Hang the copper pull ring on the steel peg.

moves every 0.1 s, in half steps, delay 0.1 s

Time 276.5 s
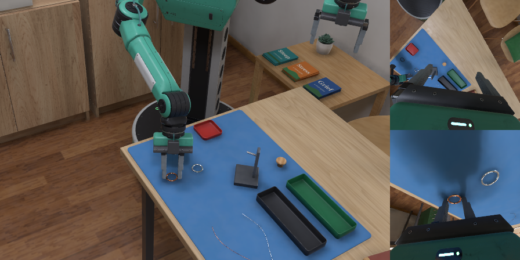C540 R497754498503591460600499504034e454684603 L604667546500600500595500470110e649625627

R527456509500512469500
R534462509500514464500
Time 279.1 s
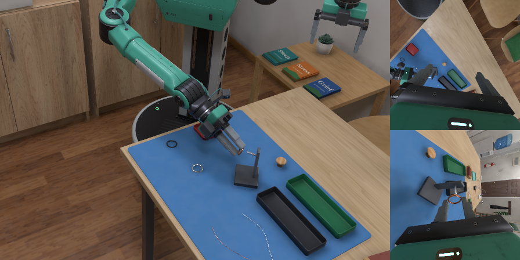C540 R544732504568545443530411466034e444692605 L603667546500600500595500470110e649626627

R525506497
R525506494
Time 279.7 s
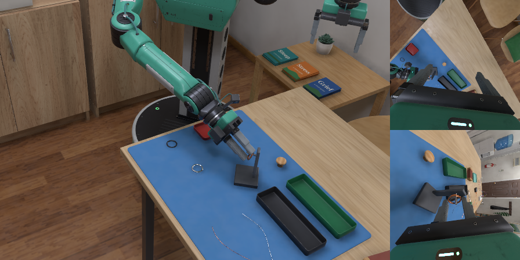C540 R551735502568545443530411466034e453696605 L604667546500600500595500470110e649626627

hold
hold
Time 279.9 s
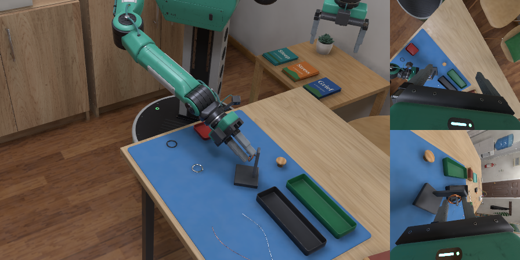C540 R552736502568545443530411466034e455697605 L603667546500600500595500470110e649626627

hold
R499498504500500500528
hold
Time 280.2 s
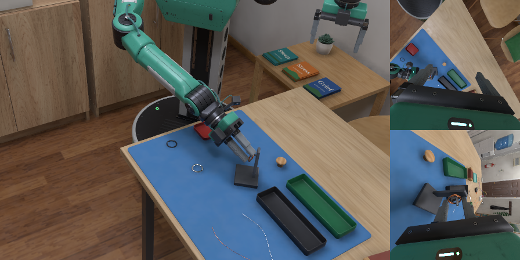C540 R552736502568545443530411466034e454697605 L603667546500600500595500470110e649626627

hold
hold
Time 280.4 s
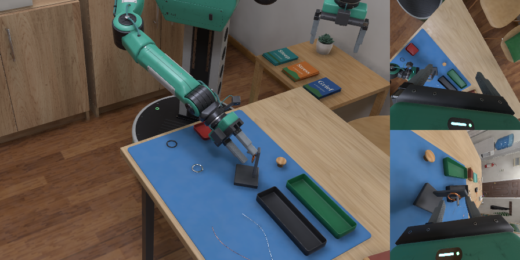C540 R552736502568545443530411466061e455697605 L603667546500600500595500470110e649626627

R495494506
R488490511
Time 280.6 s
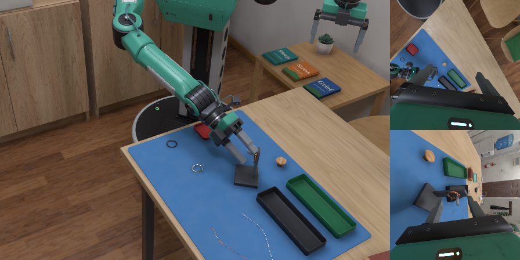C540 R552736502568545443530411466062e454697605 L603667546500600500595500470110e649626627

R472478521
R455460533
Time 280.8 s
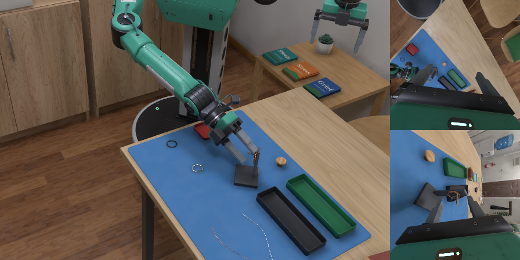C540 R551735503568545443530411466062e453696605 L604667546500600500595500470110e649626627

R445444543
R444430550e414416505
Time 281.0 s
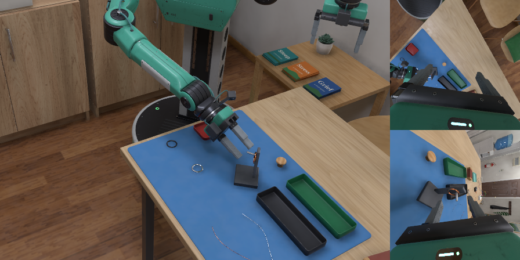C540 R547732506568545443530411466062e445691604 L604667546500600500595500470110e649626627

R450424552
R460426547
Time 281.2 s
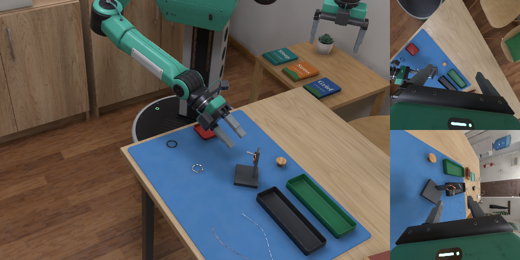C540 R541725510568545443530411466062e436682605 L603667546500600500595500470110e649625627

R470438537
R481456526
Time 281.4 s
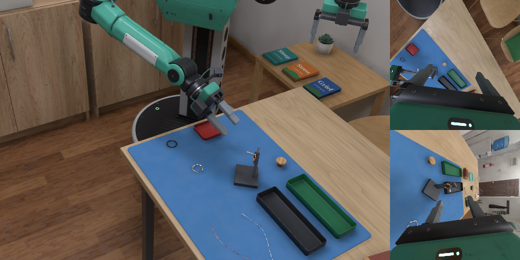C540 R536718515568545443530411466062e429673606 L603667546500600500595500470110e649625627

R490474515
hold
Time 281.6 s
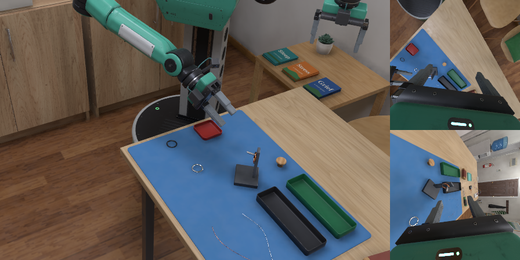C540 R534713517568545443530411466062e425669607 L603667546500600500595500470110e649625627

R498496506
hold
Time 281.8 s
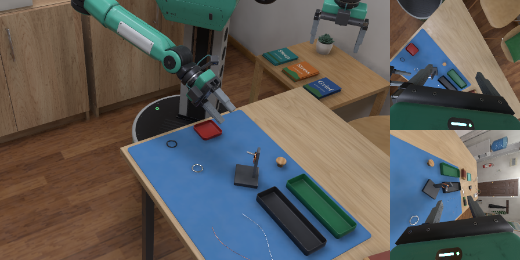C540 R534712518568545443530411466062e424669608 L603667546500600500595500470110e649625627

hold
hold
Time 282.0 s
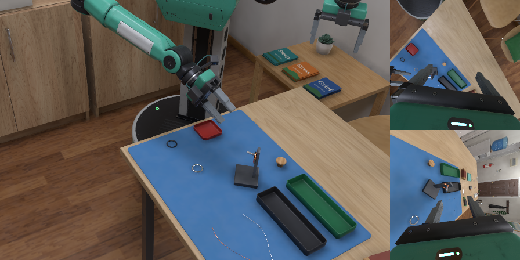C540 R534712518569545443530411466062e424669608 L603667546500600500595500470110e649625627

hold
hold
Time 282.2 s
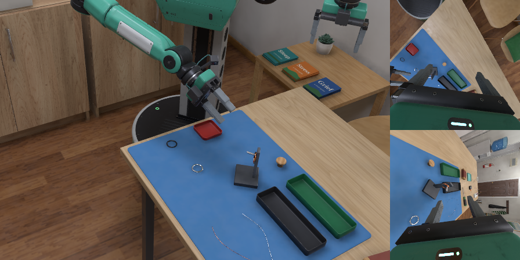C540 R534712518569545443530411466062e424669608 L603667546500600500595500470110e649625627

hold
hold
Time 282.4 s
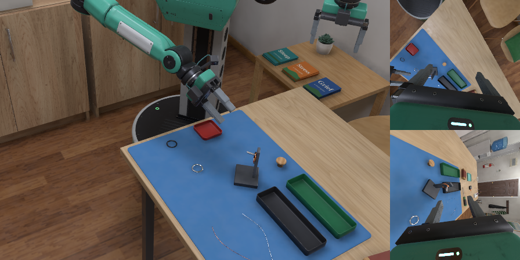C540 R534712518569545443530411466062e424669608 L603667546500600500595500470110e649625627

hold
hold
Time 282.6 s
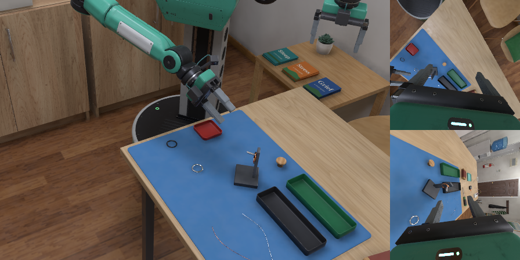C540 R534712518569545443530411466062e424669608 L603667546500600500595500470110e649625627

done
